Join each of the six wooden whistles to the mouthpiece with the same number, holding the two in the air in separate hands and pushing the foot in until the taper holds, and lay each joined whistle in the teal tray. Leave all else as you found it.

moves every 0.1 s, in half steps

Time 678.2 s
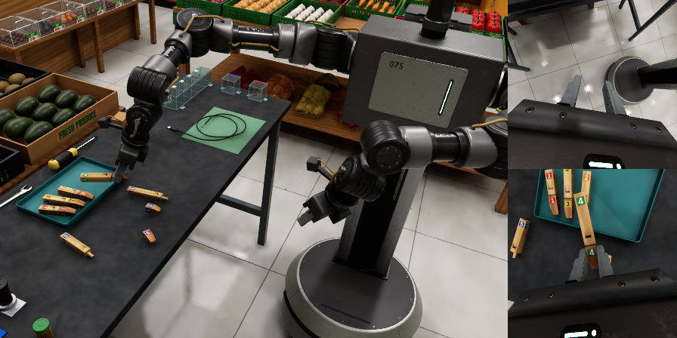C536 R415691495460592500502501600018e466606548 L542674443471586541581500559040e624608426

R395510532501564501500
R413516526501554501500
R440532516501538501500
R464552508500522503500
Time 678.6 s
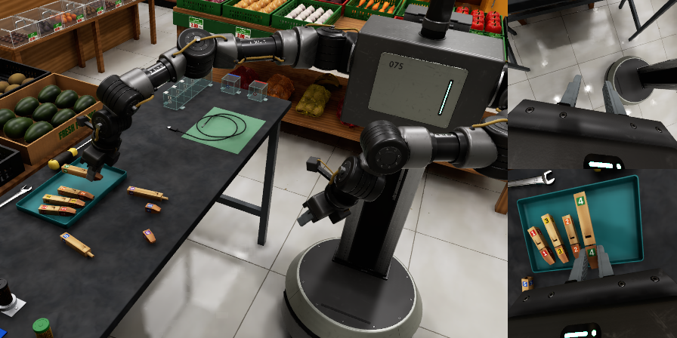C536 R400695500463592513533500594018e469613529 L542674443471586541581500559040e624608426

R484564501
R496560498
R500540497
R502516496
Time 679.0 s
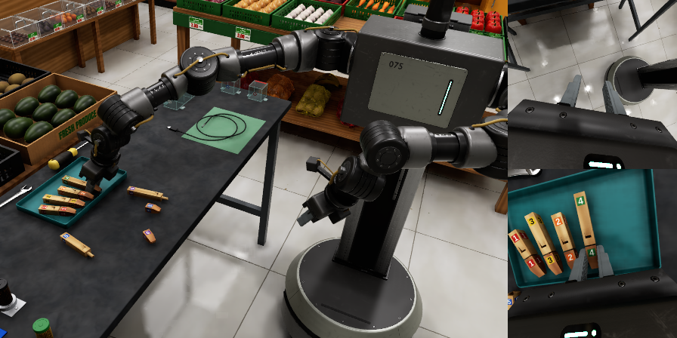C536 R398707500462591515537500593018e472622523 L542674443471586541581500559040e624608426

hold
R501500499500500500500
hold
hold
R500500500500500500510
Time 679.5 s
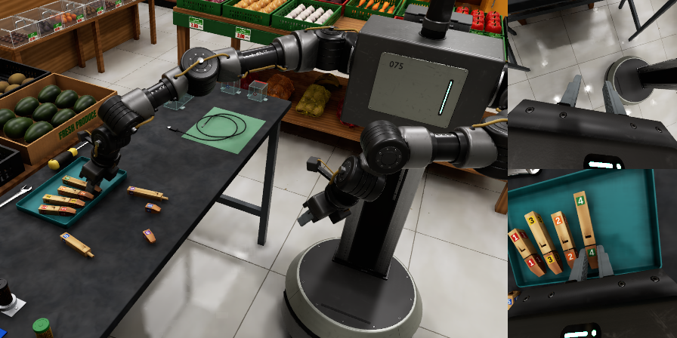C536 R398707500462591515537500593018e472623523 L542674443471586541581500559040e624608426

hold
hold
hold
R501490499
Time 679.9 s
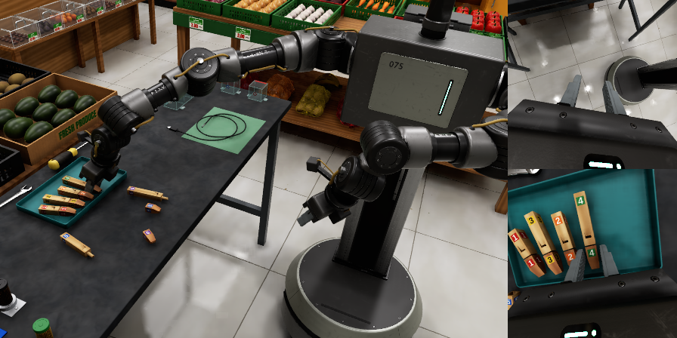C536 R398707500462591515537500593028e472623522 L542674443471586541581500559040e624608426

R501466499
R505444488500496503500e491448516
R512434460500488508500e490444519
R521440425498478513500e494460514
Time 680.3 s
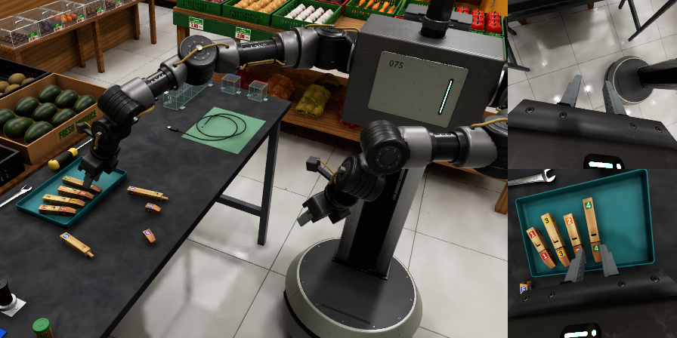C536 R399698496459590513533502594028e470615525 L542674443471586541581500559040e624608426

R527462398498470518500e501476499
R528482381497464521500
R531494373497462524500
R533494374497462524500
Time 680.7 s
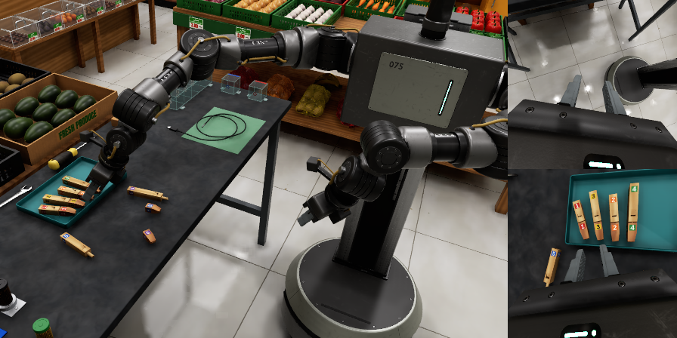C536 R405693474445584500510506599028e471611522 L542674443471586541581500559040e624608426

R536492375496462522500
R532492386495466521500
R527494407496472517500
R518496436498480513500
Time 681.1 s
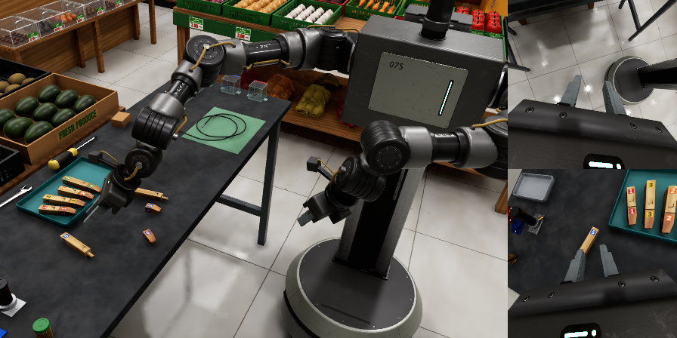C536 R412691451436575484485508599028e475612514 L542674443471586541581500559040e624608426

R509498468
hold
hold
hold
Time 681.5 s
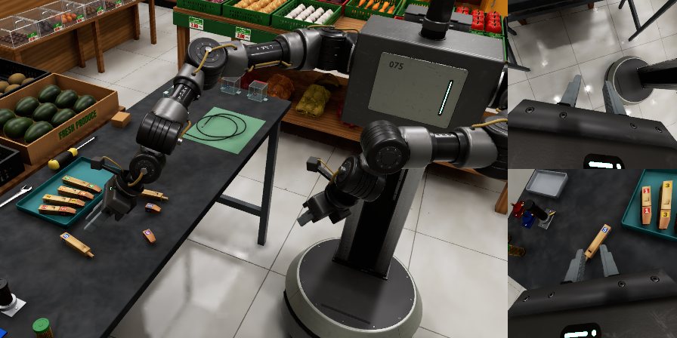C536 R413691447434573481481508598028e476613513 L542674443471586541581500559040e624608426

hold
R500498500500500500538
hold
hold
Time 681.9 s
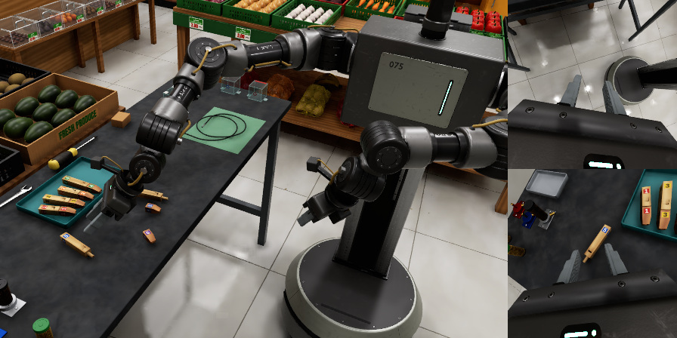C536 R413691446434573481481508598044e476613513 L542674443471586541581500559040e624608426

hold
R500500500
hold
R499506499
R492518497
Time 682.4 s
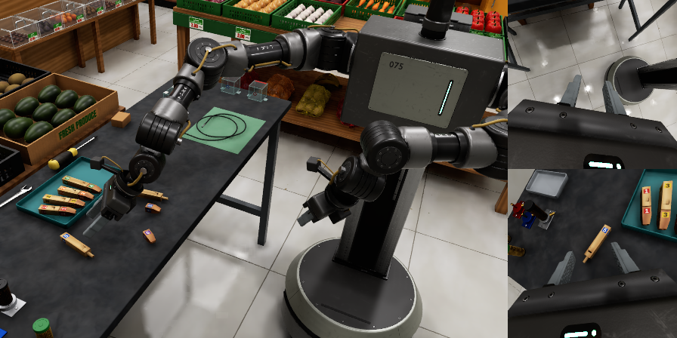C536 R413691446434573481481508598066e476613513 L542674443471586541581500559040e624608426

R485530495
R479536495
R479540495
R479538495
